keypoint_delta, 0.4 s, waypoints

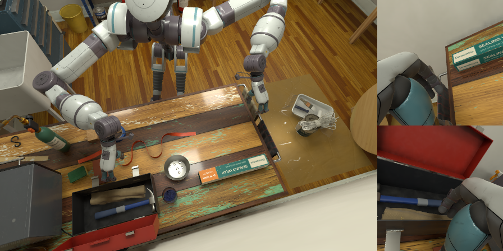R -353 999 261, 0 100 -1, -28 -1 -96, 90, tips 21 3 153, 30 113 155, 6 113 155. L 367 970 601, 0 100 0, -53 0 85, 56, tips 21 -20 153, 30 -96 155, 6 -96 154. Base. Camera 1192, 0 90 44, 100 0 0

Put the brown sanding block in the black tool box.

R395524622542501481454501519t500500500i500500500m500500500 L500500500497499504502499497t500500500i500500500 B500500500
